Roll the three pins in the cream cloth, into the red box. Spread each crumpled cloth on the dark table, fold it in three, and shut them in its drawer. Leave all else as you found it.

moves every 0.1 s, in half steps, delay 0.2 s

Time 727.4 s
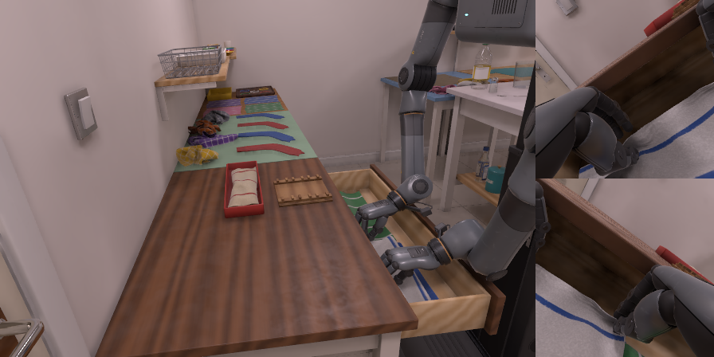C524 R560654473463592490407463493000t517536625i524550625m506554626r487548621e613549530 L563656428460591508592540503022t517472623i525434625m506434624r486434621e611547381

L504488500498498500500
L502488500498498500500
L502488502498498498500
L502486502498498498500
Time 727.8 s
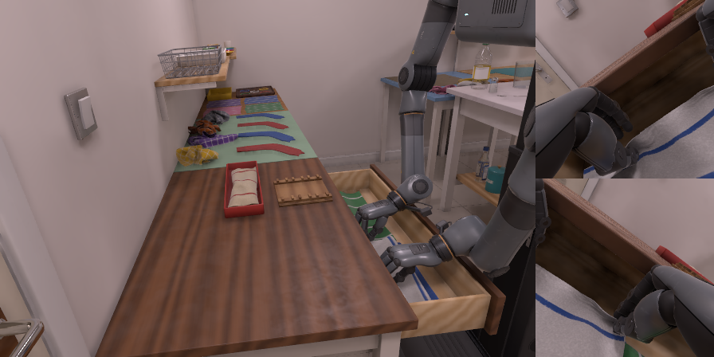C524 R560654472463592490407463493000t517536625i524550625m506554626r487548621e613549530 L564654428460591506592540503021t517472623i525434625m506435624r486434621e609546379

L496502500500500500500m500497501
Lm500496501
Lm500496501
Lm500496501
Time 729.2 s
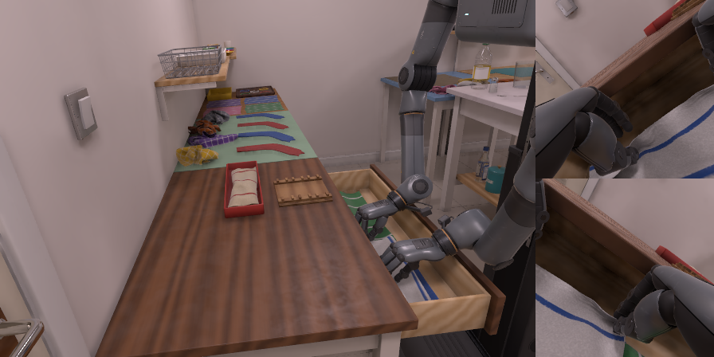C524 R560654473463592490407463493000t517536625i524550625m506554626r487548621e613549530 L567652429462592503592538504023t517472623i525434625m506431625r486434621e610545377

L502490500
hold
hold
hold
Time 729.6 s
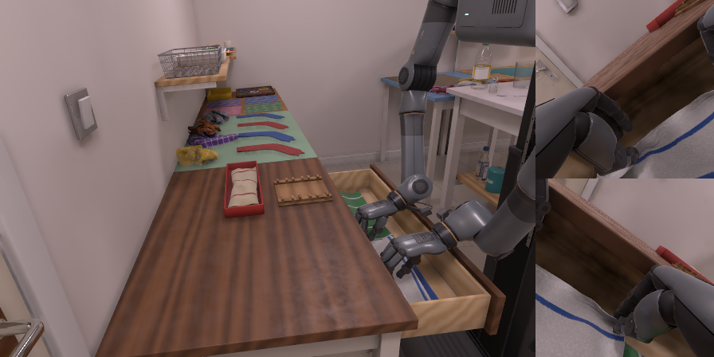C524 R560654473463592490407463493000t517536625i524550625m506554626r487548621e613549530 L568649428465594500593535506022t517472623i525434625m506434625r486434621e610544374

L502500494498498500500t500506500i501494500m500494500r499494500
L507498486496498498500t500509500i501491500m500491500r499491500
L509496482496498498500
L507496480496498498500
L507496478494498498500
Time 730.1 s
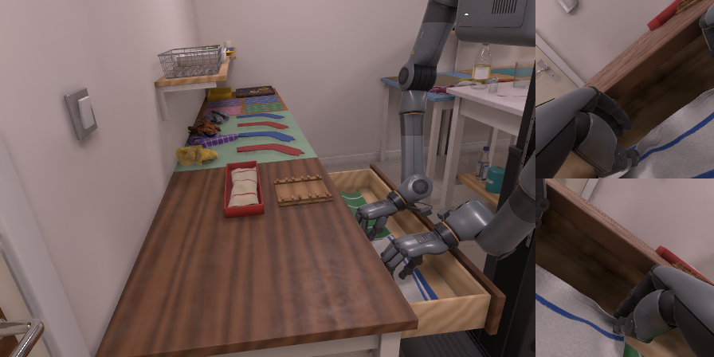C524 R560654473463592490407463493000t517536625i524550625m506554626r487548621e613549530 L568649427465594498593535507032t517477624i526429625m506429625r485428621e610544373

L507496476494498498500
L507496478496498498500
L505498476494498498500
L503500478494498498500e494494490
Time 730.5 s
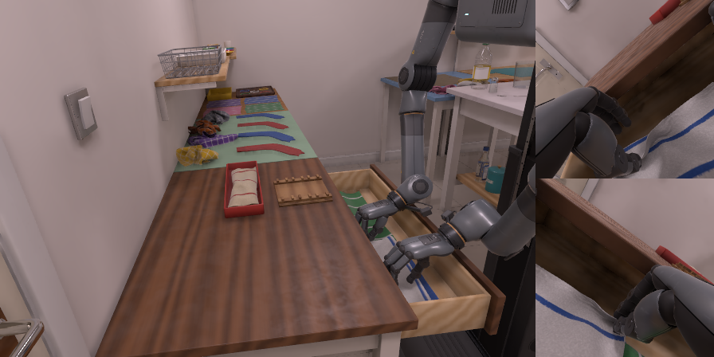C524 R560654473463592490407463493000t517536625i524550625m506554626r487548621e613549530 L570648422467594494594533507040t517481623i526425625m506425625r485425621e611543370

L503500478496498496500e492492490
L501500480
L501500484498500498500
hold
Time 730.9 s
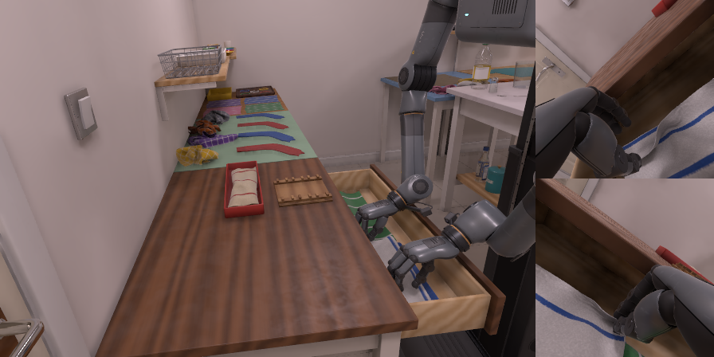C524 R560654473463592490407463493000t517536625i524550625m506554626r487548621e613549530 L571648417469595491595532507040t517481623i526425625m506425625r485425621e610541367

hold
L500500500
hold
Lt500496500i500502500m500503500r500503500
L502500500t500494500i500505500m500505500r500505500
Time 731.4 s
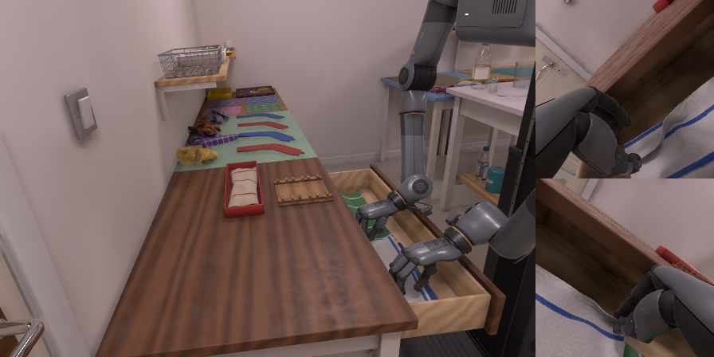C524 R560654473463592490407463493000t517536625i524550625m506554626r487548621e613549530 L571648415470595490595531507040t517481623i526425625m506425625r485425621e610540366

L506500500502500498500m500505500r500505500
L506500500504500496500t500496500i500505500m500505500r500505500
L506502500504502496500t500497500i500504500m500505500r500505500
L506504500504502496500t500497500i500504500m500505500r500505500
